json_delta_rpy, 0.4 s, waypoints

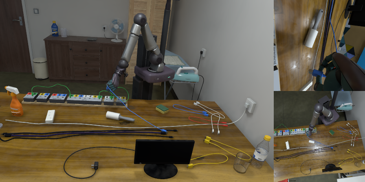R 66 -449 947, -36 -72 -59, 90 -11 -42, 2, tips 17 34 107, 18 58 109, 6 45 63, -10 43 56, -22 42 51. Base. Camera 1402 -1037 1647, -76 49 -43, 51 86 7

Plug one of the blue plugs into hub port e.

{"arm": {"position": {"x": -17.7, "y": -18.5, "z": -6.1}, "rotation": {"roll": -3.5, "pitch": -5.3, "yaw": -6.1}, "grip": 0.00, "thumb": {"thumb_x": 3.5, "thumb_y": 22.8, "thumb_z": -14.4}, "index": {"index_x": 4.8, "index_y": -22.0, "index_z": -16.5}, "middle": {"middle_x": 0.0, "middle_y": 0.0, "middle_z": -0.1}, "ring": {"ring_x": -0.1, "ring_y": 0.2, "ring_z": -0.2}, "little": {"little_x": 0.9, "little_y": 0.0, "little_z": 0.2}}}
